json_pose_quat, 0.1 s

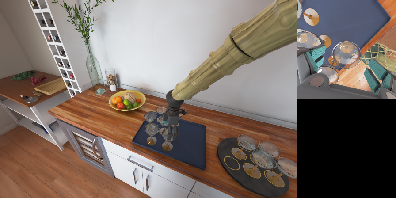R 603 115 158, 0 0 -100, -90 -44 0, 112. Base. Camera 131 37 695, 75 35 -56, 42 -91 0
{"arm": {"position": [0.603, 0.115, 0.158], "rotation": [0.002, -0.849, 0.528, 0.002], "gripper": 0.112}, "base": [0.000, 0.000, 0.000]}

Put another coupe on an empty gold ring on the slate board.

{"arm": {"position": [0.603, 0.115, 0.159], "rotation": [0.002, -0.862, 0.507, 0.003]}}
